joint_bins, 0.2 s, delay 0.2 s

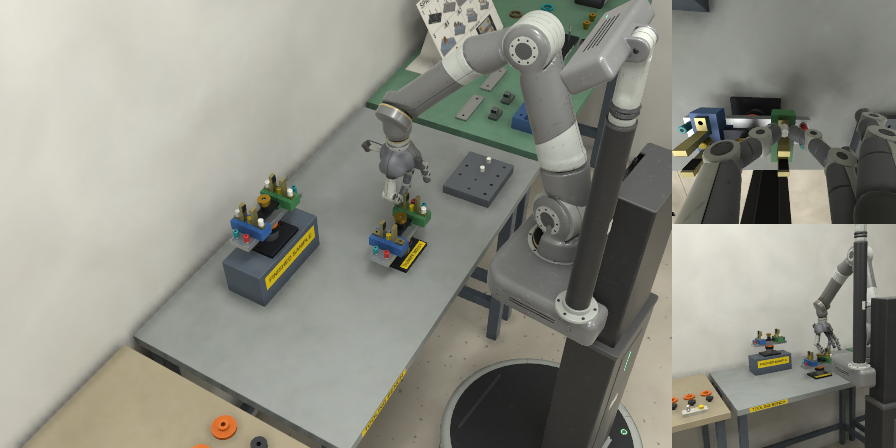R joints 14 16 22 121 -26 52 85, 500 27 149, 1 -5 -100, 12 -99 5, 7, tips 0 -15 175, 30 100 174, 0 15 177, -30 94 176. Torso joints 784. Base. Camera -394 1237 1494, 49 -53 -69, -77 -64 -6

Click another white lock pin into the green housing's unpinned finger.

128 129 127 129 128 125 130 0 128 128 128 128 128 128 128 128 128 128 128 128 128 128 128 128
